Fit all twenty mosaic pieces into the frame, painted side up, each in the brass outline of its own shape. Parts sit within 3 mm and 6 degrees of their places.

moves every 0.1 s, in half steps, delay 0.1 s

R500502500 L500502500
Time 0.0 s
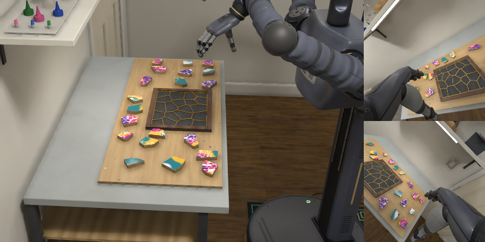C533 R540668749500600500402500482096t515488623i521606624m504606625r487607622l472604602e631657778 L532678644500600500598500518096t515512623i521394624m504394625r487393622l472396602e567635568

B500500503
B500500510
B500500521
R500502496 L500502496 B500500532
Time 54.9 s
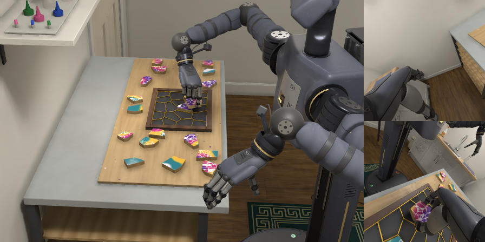C533 R517739664499600500535500406031t515515624i515577625m506545563r490542557l478541552e572678726 L531694478500600500598500519096t515512623i521394624m504394625r487393622l472396602e626676453

R521510508
hold
hold
hold
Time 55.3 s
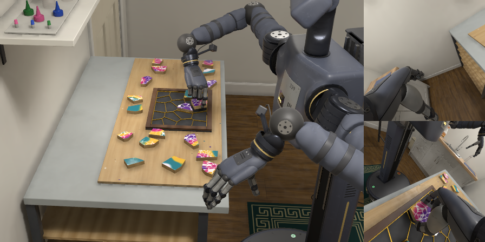C533 R520741666500600500534500406031t515515624i515577625m506545563r490542556l478542551e578677726 L531694478500600500598500519096t515512623i521394624m504394625r487393622l472396602e626676453

R500508500
R500514498
R500518498
R502518500t500509499i500491499
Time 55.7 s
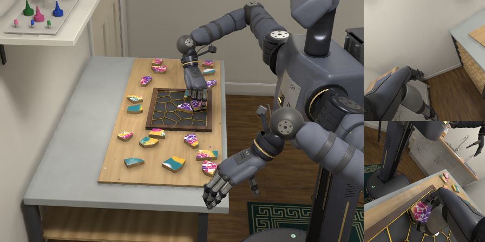C533 R520743665500600500534500406031t515515624i515577625m506545563r490542556l478542551e577677726 L531694478500600500598500519096t515512623i521394624m504394625r487393622l472396602e626676453

R502514502t500503500i500497500
R502508502t500499500i500501500
Rt500498500i500502500
R502502500t500497500i500503500
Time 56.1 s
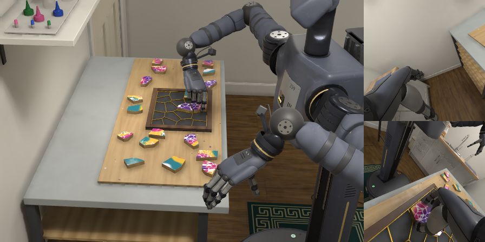C533 R520745665500600500534500406033t515514624i515578625m506545563r490542556l478542551e576678726 L531694478500600500598500519096t515512623i521394624m504394625r487393622l472396602e626676453

Rt500497500
Ri500502500m500500501r500500501l500500501
Rt500499500m500499505r500500503l500498504
Ri500501500m500500506r500499504l500499503
Ri500501500m500500506r500498507l501498505
R504490502t500501500m500500506l500500503
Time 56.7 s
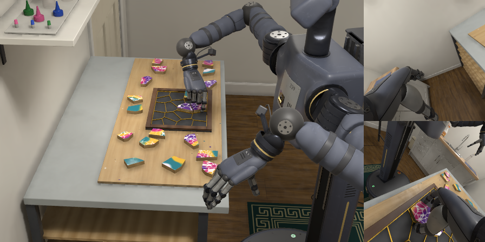C533 R520745665500600500534500406037t515511624i515581625m506544567r490542559l478540554e576678726 L531694478500600500598500519096t515512623i521394624m504394625r487393622l472396602e626676453

R502480500t500499500i500502500m500499505r500500503l500500503
R493476489500492500500r500500502l500500502
R479478472500480500500m500500502r500500502
R459486450500464500500m500500501
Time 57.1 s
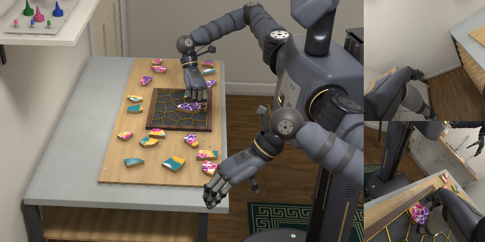C533 R519741664500600500536500407038t515510624i515583625m506544573r490541564l478540558e575677726 L531694478500600500598500519096t515512623i521394624m504394625r487393622l472396602e626676453

R440492430500450500500l501500501e348500450
R426498413500438500500e325496422
R420500406500432502500e322496396
R419502402500430502500l500499501e336500373
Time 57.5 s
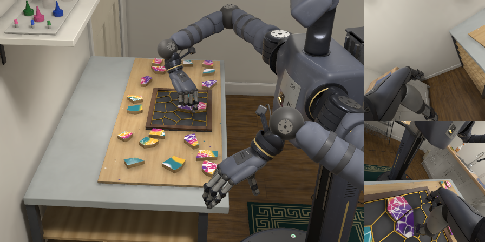C533 R507739651500600500566500425039t515510624i515583625m506544574r490540566l479540559e549677717 L531694478500600500598500519096t515512623i521394624m504394625r487393622l472396602e626676453

R421504402500432500500e354504357
R428510409500438500500e382508354
R440516424500446502500e411510365
R460518446500460502500
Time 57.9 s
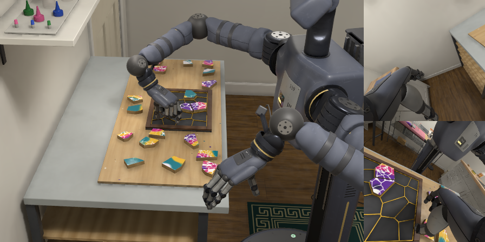C533 R489740631501600500594499466039t515509624i515583625m506544574r490540566l479539560e520677692 L531694478500600500598500519096t515512623i521394624m504394625r487393622l472396602e626677453

R479518468500476502500
R493512487500488502500
R500504498
hold
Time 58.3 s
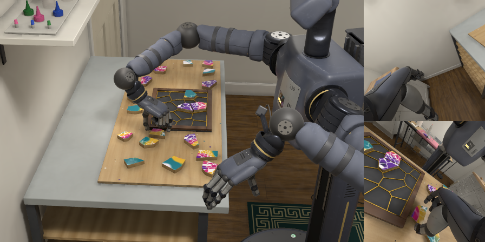C533 R482743622500600500599500486039t515509624i515583625m506544574r490540566l478539560e512679678 L531694478500600500598500519096t515512623i521394624m504394625r487393622l472396602e626677453

hold
R502508502500502500500
R502516502t500504500i500496500
R502518502t500511500i500495500
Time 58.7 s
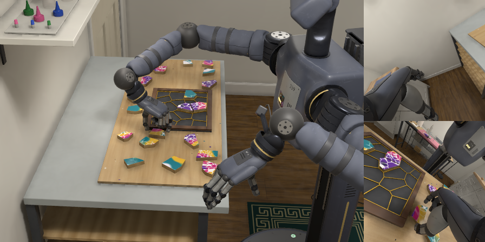C533 R482744623500600500599500486039t515509624i515583625m506544574r490540566l478539560e512679678 L531694478500600500598500519096t515512623i521394624m504394625r487393622l472396602e626677453

R502516502i500495500
Rt500503500i500495500
Rt500498500i500499500
Rt501502500i501495500m500500499l500500499
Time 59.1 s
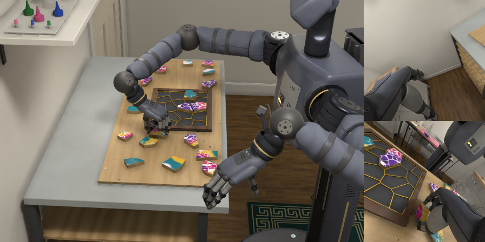C533 R482747623500600500599500486028t515518625i515579625m506544574r490540566l478539560e512681677 L531694478500600500598500519096t515512623i521394624m504394625r487393622l472396602e626677453

Rt501509499i501492499m500500497r500500497l501500497
Rt501511498i501489498
Rm500500497r500500497l501501497
R504486500t500512498i501488498m500500497r500500497l501501497
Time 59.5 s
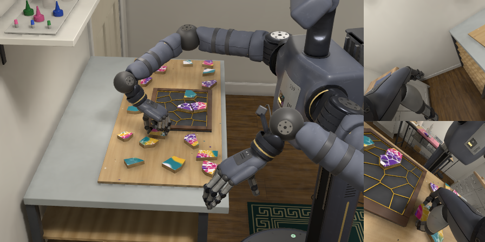C533 R482747623500600500599500486027t515518624i515576625m506544572r490540563l479539557e512681677 L531694478500600500598500519096t515512623i521394624m504394625r487393622l472396602e626677453

R504470502500502500500m500500497
R503464510500512500500i501489499m500500497r500500497l500500498
R504466520500526500500m500500497r500500497l500500498
R502476534500548502500e516490537
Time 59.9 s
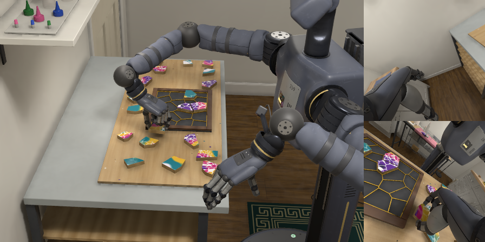C533 R482741624500600500598500480027t515518624i515576625m506544568r490540560l479540554e513679679 L531694478500600500598500519096t515512623i521394624m504394625r487393622l472396602e626677453

R503486548500568500500m500500497r500501498l500501498e533492561
R503494562500582500500e548500575
R503498566500590500500e561506582
R503502568500594500500i501488498m500501498r499501499l500501499e569506579
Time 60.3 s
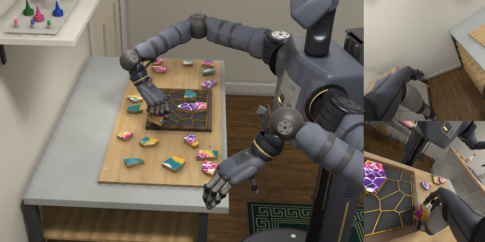C533 R482738635500600500575500434027t515518624i515576625m506544565r491541558l479541552e522677694 L531694478500600500598500519096t515512623i521394624m504394625r487393622l472396602e626677453

R503504566500594500500e574504573
R504508560500586500500e569502559
R503512550500572500500t501512498r500501499
R502514536500552500500
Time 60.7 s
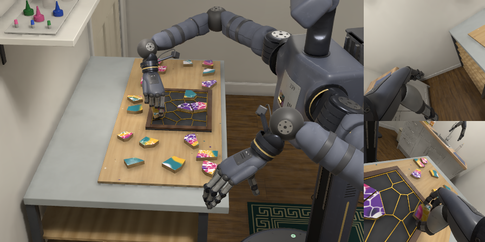C533 R482739648500600500518500402027t515518624i515576625m506545563r490542557l478542551e540677712 L531694478500600500598500519096t515512623i521394624m504394625r487393622l472396602e626676453

R502514522500532500500
R503510510500514502500
hold
hold
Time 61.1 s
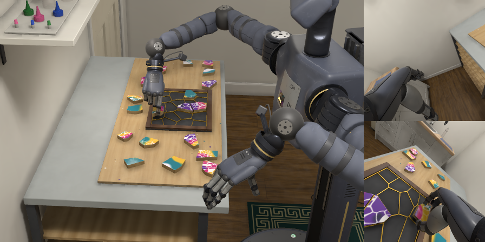C533 R482741652500600500497500400027t515518624i515576625m506545563r490542556l478542551e548678717 L531694478500600500598500519096t515512623i521394624m504394625r487393622l472396602e626676453

hold
R504506500
R506512501
R506516501
R504516502t501509499i501491499
